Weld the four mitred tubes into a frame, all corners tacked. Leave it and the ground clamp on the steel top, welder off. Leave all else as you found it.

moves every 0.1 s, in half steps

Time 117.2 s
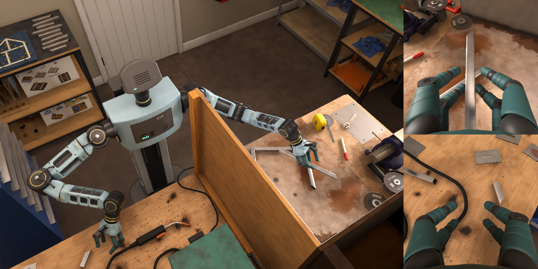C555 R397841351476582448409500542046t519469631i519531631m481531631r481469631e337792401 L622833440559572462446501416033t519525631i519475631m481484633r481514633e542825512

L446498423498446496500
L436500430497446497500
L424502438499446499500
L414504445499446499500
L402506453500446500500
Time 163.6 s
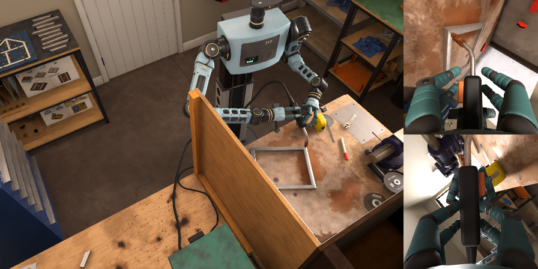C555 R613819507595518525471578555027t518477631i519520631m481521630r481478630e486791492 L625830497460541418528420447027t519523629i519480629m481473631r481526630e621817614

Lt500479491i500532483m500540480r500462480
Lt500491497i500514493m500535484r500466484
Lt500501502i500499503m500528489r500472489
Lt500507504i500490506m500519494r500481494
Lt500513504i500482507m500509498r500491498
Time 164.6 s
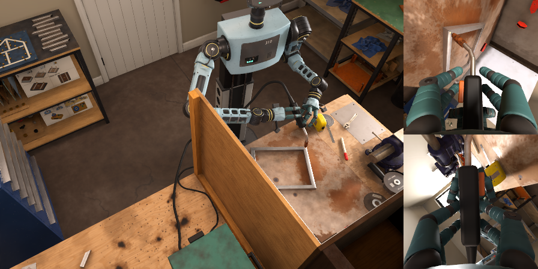C555 R613819506595518525471579555027t518477631i519520631m481521630r481478630e486791492 L625830497460541418528420447028t519522631i519479631m481472633r481527632e621817614

Lm500513498r500489499
Lm500513497r500489498
Rt501526489i499459473m499460477r499540476 Lm500514497r500488498
Ri499459473m499460477r499540476 Lm500515496r500487497
Ri499459473m499460477r499540476 Lm500515496r500486497
Ri499459473m499460477r499540476 Lm500516495r500485496
Ri499459473m499460477r499540476 Lm500516495
Ri499459473m499460477r499540476 Lm500517495r500484495
Ri499459473m499460477r499540476 Lm500517495r500484495
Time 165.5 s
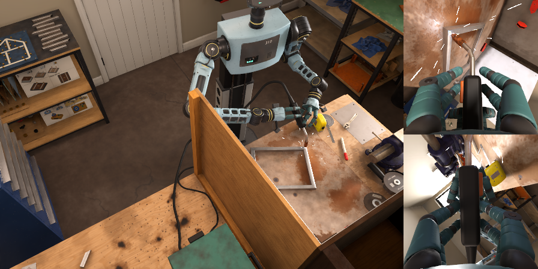C555 R613819506595518525471578555027t519477631i519520631m481521630r481478630e486791492 L625830497460541418528420447028t519522631i519479631m481475632r481526632e621817614

Ri499459473m499460477r499540476 Lm500517494r500483494
Ri499459473m499460477r499540476 Lm500518494
Ri499459473m499460477r499540476 Lr500482494
Ri499459473m499460477r499540476 Lm500518494r500481494
Ri499459473m499460477r499540476 Lm500519494
Ri499459473m499460477r499540476 Lm500519493r500480494
Ri499459473m499461477r499540476 Lm500520493r500479493
Ri499459473m499461477r499540476
Ri499459473m499461477r499540476 Lm500521493r500478493
Ri499459473m499461477r499540476 Lr500477493
Ri499459473m499461477r499540476 Lt500502499i500497500m500517494r500481494
Ri499459473m499461477r499540476 Lt500512500i500488500m500487500r500512500
Ri499459473m499461477r499540476 Li500488500r500513500
Ri499459473m499461477r499540476 Lm500486500r500514500
Ri499459473m499461477r499540476 Lr500507500
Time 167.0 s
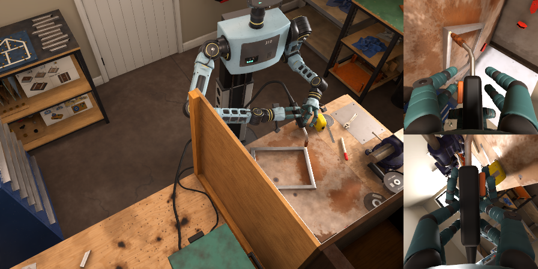C555 R613819507595518525471578555027t519477631i519520631m481521630r481478630e486791492 L625830497460541418528420447049t519533631i519468631m481464632r481536632e621817614

Ri499459473m499461477r499540476 Lm500500499r500499500
Ri499459473m499461478r499540476 Lm500504500r500496500
Lm500505500
hold
Lm500502500
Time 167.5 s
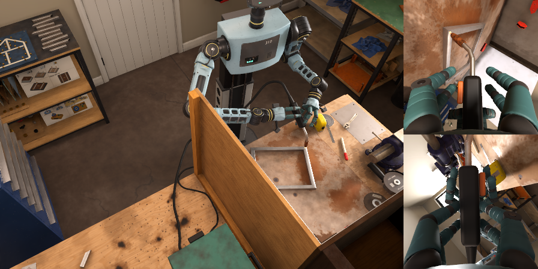C555 R613819507595518525471578555027t519477631i519520631m481521630r481478630e486791492 L625830497460541418528420447051t519534631i519467631m481464631r481535632e621817614

hold
hold
R501482501 L500482503497500500500
R501466499 L501466499496500502500
R502462483500506500500 L502462483494502500500
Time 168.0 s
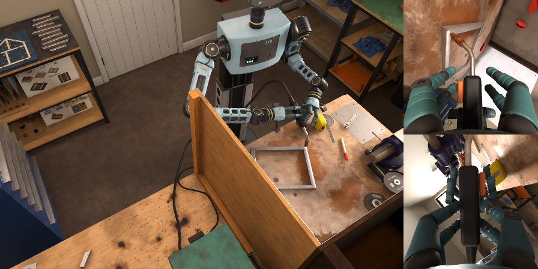C555 R613817506595518525471578555027t519477631i519520631m481521630r481478630e486790491 L625828497460540417528420448051t519534631i519466631m481465631r481535632e621817614

R504470466499508499500 L503470462494504500500
R506486443496512499500 L505484439493508499500
R507498428496512499500 L504496422493508499500
R507506419496514499500 L505504412493510499500
R508508415494514497500 L504506408493510496500
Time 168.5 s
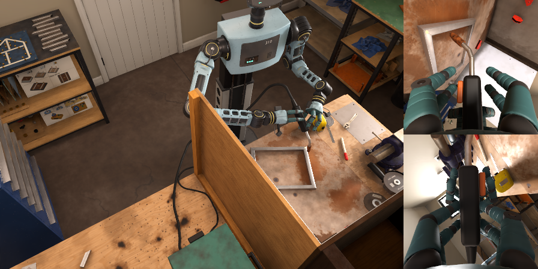C555 R614815496596518520474581553027t519477631i519520631m481521630r481478630e487789491 L626825485457537418526417450051t519534631i519466631m481465631r481535632e626821602

R508510415493514499500 L505506406493510496500
R508510415493514499500 L506506408493508496500
R509510413493514499500 L506508408491508498500
R509510413494514497500 L506508408491508498500
R508512412494514497500 L505508406491510498500
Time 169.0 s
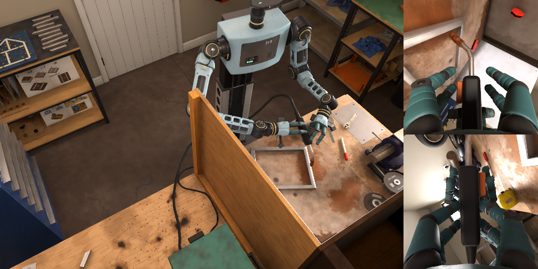C555 R616817478598518513478584550027t519477631i519520631m481521630r481478630e490792492 L627827467452533419521414452051t519534631i519466631m481465631r481535632e631822584

R509510413494514497500 L506506405491510498500
R509512410494514497500 L506508405491510498500
R510510416494514497500 L504506411491508498500
R508506439496512499500 L505504436
R504502466 L502502466
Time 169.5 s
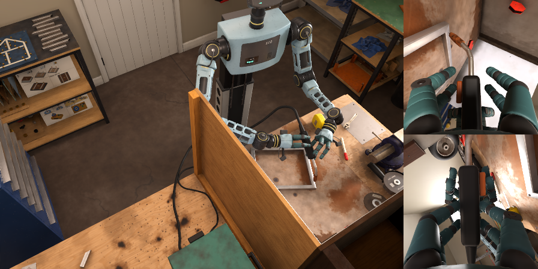C555 R617820461598516506483586547027t519477631i519520631m481521630r481478630e496795492 L628829448447530421517412456051t519534631i519466631m481465631r481535632e634818566

hold
hold
hold
hold
hold
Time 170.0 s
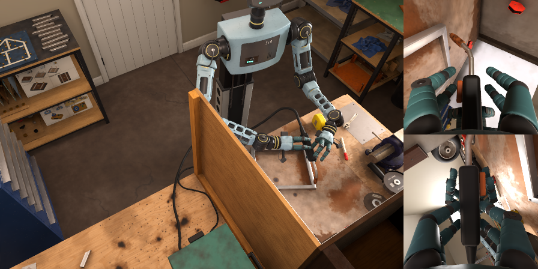C555 R618820460599517504483587547027t519477631i519520631m481521630r481478630e497795492 L628829447447530421516412456051t519534631i519466631m481465631r481535632e634817564

hold
L501498501
hold
hold
hold
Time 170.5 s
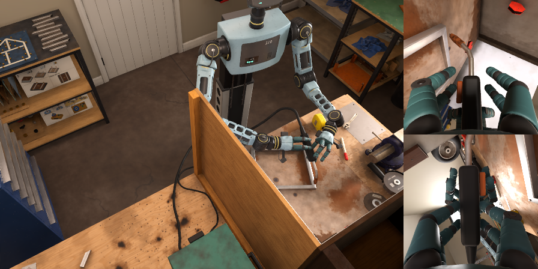C555 R618820459599516504483587547027t519477631i519520631m481521630r481478630e497795492 L628829447447530420516412456051t519534631i519466631m481465631r481535632e634817564

R503506503 L500508503501500501500
R504512501 L500518503501498501500
R504516501 L500520503
R503514503 L500518503501498501500
R502512504 L500512503
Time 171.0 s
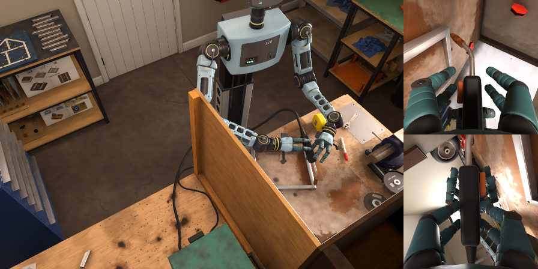C555 R618822459599516504483587547027t519477631i519520631m481521630r481478630e498797493 L628832446447530420517412456051t519534631i519466631m481465631r481535632e634817564

R500508503 L500510503
R500504503
hold
hold
hold
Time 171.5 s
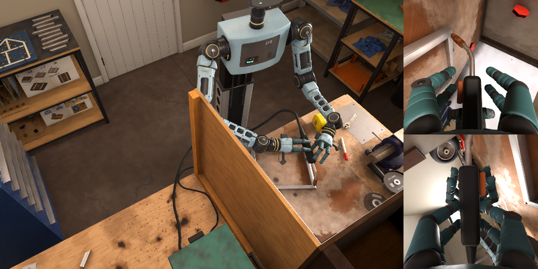C555 R618824459599517504483587547027t519477631i519520631m481521630r481478630e498797494 L628833446448530420518412455051t519534631i519466631m481465631r481535632e633817564

hold
hold
L499498504
hold
hold
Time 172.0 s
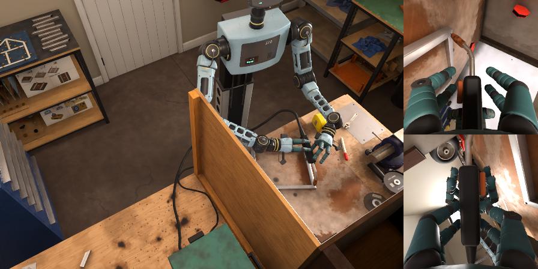C555 R618824459599517504483587547027t519477631i519520631m481521630r481478630e498797494 L628833446448530420518412455051t519534631i519466631m481465631r481535632e633817564

L499498504
hold
hold
Lt500488500i500511501m500512500r500488500
Li500511501
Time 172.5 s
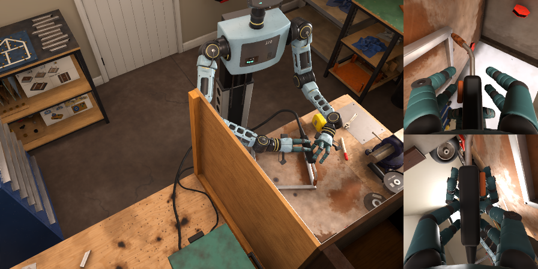C555 R618824459599517504483587547027t519477631i519520631m481521630r481478630e498797494 L628833447448530420518412455048t519532631i519468631m481467631r481533632e633817564

Lt500495500i500504500m500505500r500495500
Rt500527488m499461478 Lt500497498i500509497m500511497r500491497
Lt500490495i500519492m500524492r500478492
Lt500484494i500527489m500531488r500470488
Lt500486494i500522490m500531487r500470487
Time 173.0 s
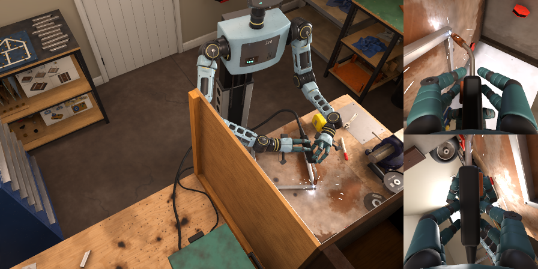C555 R618824459599516504483587547027t518477631i519520631m481521630r481478630e498797494 L628833446448530420518412455010t519516627i519490626m481475630r481525631e633817564

R501498501 Lt500495498i500509496m500526490r500474490
Lt500511506i500481509m500503501r500497501
Lt500511506i500480509m500504501r500496501
Lt500509504r500495501
Lm500508499r500492499
